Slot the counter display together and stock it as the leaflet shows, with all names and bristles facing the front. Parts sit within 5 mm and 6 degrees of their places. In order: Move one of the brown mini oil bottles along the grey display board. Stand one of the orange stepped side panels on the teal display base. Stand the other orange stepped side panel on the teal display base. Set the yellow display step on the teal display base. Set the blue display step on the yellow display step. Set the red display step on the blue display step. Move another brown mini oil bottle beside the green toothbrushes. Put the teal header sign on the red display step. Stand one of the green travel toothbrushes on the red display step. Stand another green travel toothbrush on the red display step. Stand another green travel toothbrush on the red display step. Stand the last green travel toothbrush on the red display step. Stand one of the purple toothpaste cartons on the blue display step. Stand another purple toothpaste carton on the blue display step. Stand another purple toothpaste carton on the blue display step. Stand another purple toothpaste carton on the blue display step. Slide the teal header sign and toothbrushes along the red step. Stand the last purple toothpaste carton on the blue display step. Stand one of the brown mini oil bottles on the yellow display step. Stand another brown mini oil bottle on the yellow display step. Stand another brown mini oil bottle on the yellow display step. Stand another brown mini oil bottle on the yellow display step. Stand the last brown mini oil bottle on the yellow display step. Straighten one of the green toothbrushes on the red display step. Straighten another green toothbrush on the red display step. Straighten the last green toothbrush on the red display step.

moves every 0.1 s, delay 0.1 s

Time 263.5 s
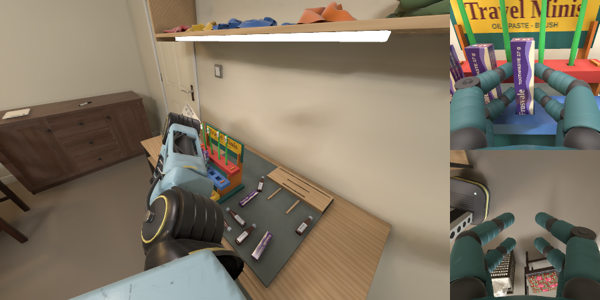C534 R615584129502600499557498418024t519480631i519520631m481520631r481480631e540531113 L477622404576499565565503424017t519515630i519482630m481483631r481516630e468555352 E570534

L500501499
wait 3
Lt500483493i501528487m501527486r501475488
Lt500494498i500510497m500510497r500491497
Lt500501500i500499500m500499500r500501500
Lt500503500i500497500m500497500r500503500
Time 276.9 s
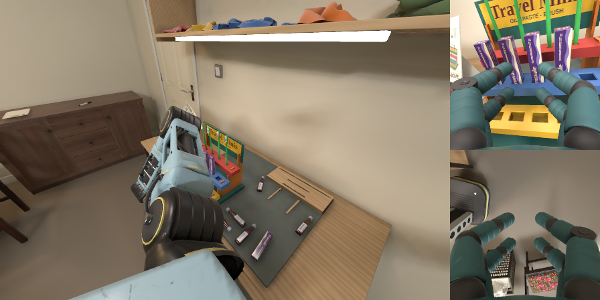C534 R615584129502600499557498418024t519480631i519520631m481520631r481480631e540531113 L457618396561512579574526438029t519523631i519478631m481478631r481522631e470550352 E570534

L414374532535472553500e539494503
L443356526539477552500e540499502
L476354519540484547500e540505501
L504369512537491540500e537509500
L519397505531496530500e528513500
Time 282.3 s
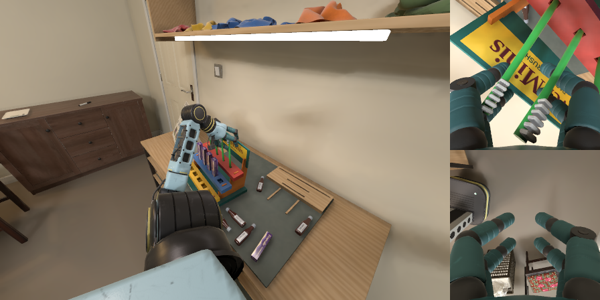C534 R615584129502600499557498418024t519480631i519520631m481520631r481480631e539531113 L507594401562572532423549541034t519526631i519475631m481477631r481524631e457605329 E570534

Li500505500
L498499496
L497498498t501491497
L497496499
L497493500i500505499m500501499
L497491500m500501500
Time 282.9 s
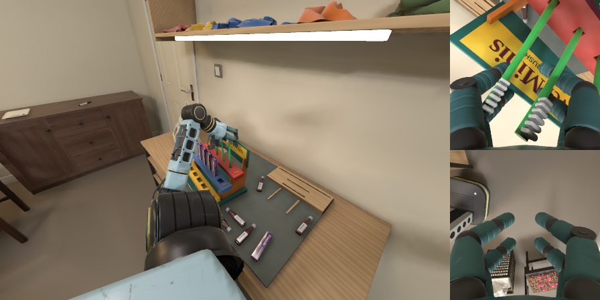C534 R615584129502600499557498418024t519480631i519520631m481520631r481480631e539531113 L507594402562572532423548541031t519524631i519476631m481478631r481524631e457605329 E570534

L498491501m500499500
L498492500m500498501
L499494499t500497500i500501500
Lt500499500i500498500
Lt500501501i500497501
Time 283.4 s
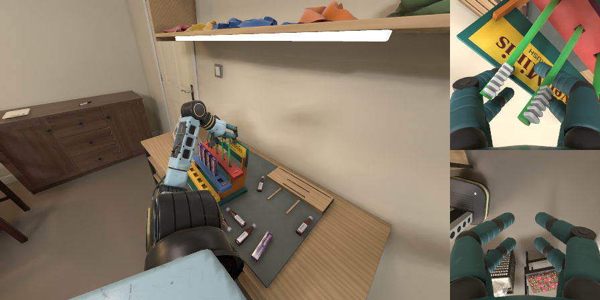C534 R615584129502600499557498418024t519480631i519520631m481520631r481480631e539531113 L507592403562572532422549540022t520518630i519480630m481477631r481524631e458603331 E570534

Lt500501501i500496501
Lt499502501
Lt499502500
L498497499i500499500
L497497502t500502500
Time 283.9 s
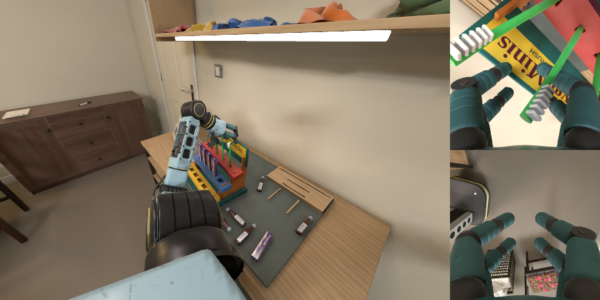C534 R615584129502600499557498418024t519480631i519520631m481520631r481480631e539531113 L507591403562572532422549539029t518522631i519477631m481477631r481524631e458603331 E570534

L496496504
L496496505
L496496505
hold
hold
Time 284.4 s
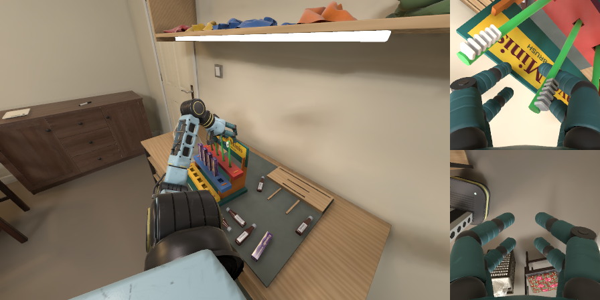C534 R615584129502600499557498418024t519480631i519520631m481520631r481480631e540531113 L506591405562572532422549539032t518524631i519476631m481477631r481524631e458602332 E570534

hold
hold
Lt501500500
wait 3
L499494500
L499488501
L499484502t499500500
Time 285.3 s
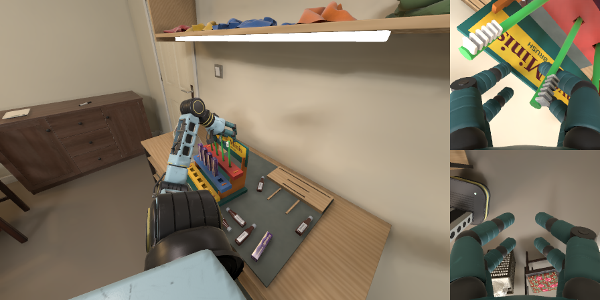C534 R615584129502600499557498418024t519480631i519520631m481520631r481480631e540531113 L506589406562572532422549539032t519524631i519476631m481477631r481524631e458601334 E570534

L500483502
L500481501
L500477501
L499471500e496481511
L499465500e491474512
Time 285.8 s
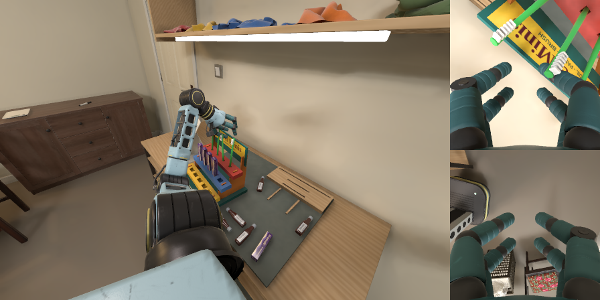C534 R615584129502600499557498418024t519480631i519520631m481520631r481480631e540531113 L506581407562572532422549539032t518524631i519476631m481477631r481524631e458597337 E570534

L499461499e492471513
L499460499
L499463499
L499468500
L500480500
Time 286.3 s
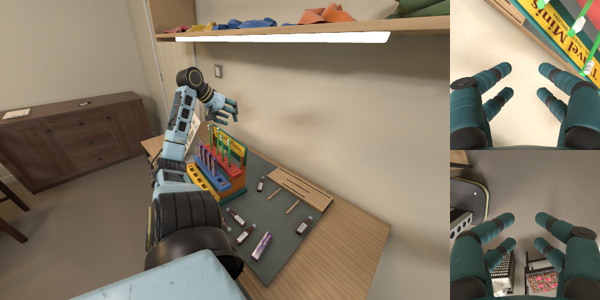C534 R615584129502600499557498418024t519480631i519520631m481520631r481480631e540531113 L506566407561572532422549539032t518524631i519476631m481477631r481524631e457586343 E570534

L500490500
L499497499
hold
hold
L501504488500504501500t500501500i500499500m500498500r500501500
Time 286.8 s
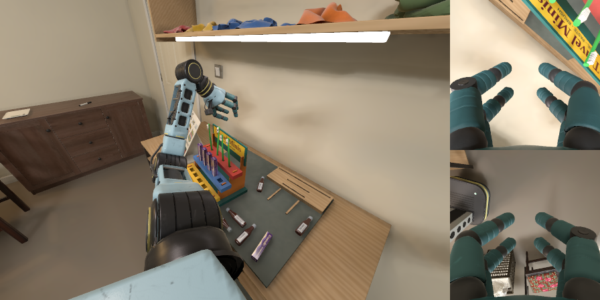C534 R615584129502600499557498418024t519480631i519520631m481520631r481480631e540531113 L506562407561572532422549539032t518524631i519476631m481477631r481524631e457582344 E570534

L504510475499508502500e490508492
L511518462498511505500e480508486
L516525455497512507500e473505483
L520532452496512510500e472502482
L520537453496511511500e478503484
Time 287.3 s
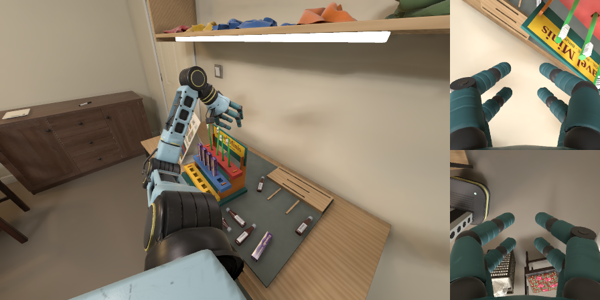C534 R615584129502600499557498418024t519480631i519520631m481520631r481480631e540531113 L510569394560576524424545547033t518525631i519475631m481475631r481525631e452585341 E570534

L519542454496511512500e484505486
L517545456496510513500e488508487
L515547457496509513500e490509487
L513548457496507513500e491506488
L512548457496506513500
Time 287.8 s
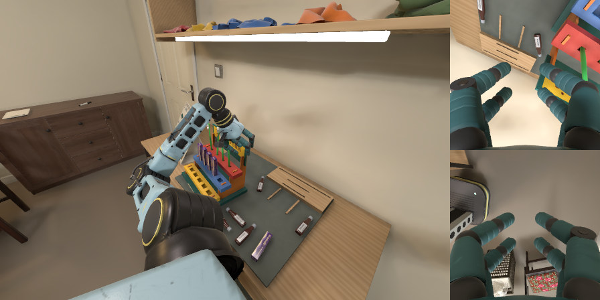C534 R615584129502600499557498418024t519480631i519520631m481520631r481480631e540531113 L517587375547587513424532556034t518525631i519475631m481475631r481525631e444588334 E570534

L511549457496506513500
L511548457496505513500
L511548457497505512500
L512547457497504511500
L512547456497504511500
